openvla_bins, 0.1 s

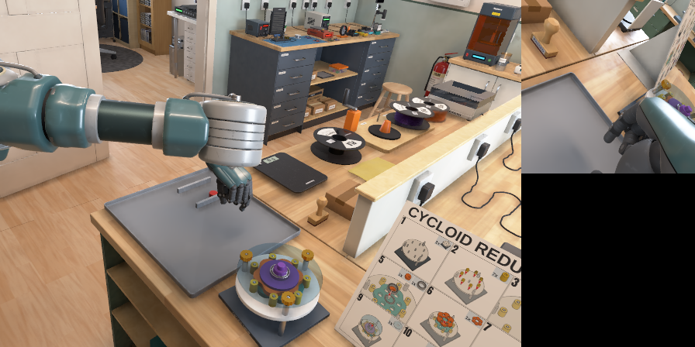R -68 73 960, -12 86 50, 90 30 -31, 22, tips 15 21 124, 15 72 126, 6 43 74, -10 40 66, -21 39 59. Base. Camera 659, 12 -85 -51

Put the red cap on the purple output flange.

121 122 143 132 101 112 58 128 128 128 128 128 128 128 128 128 128 128 128 128 128 128 128 128 128
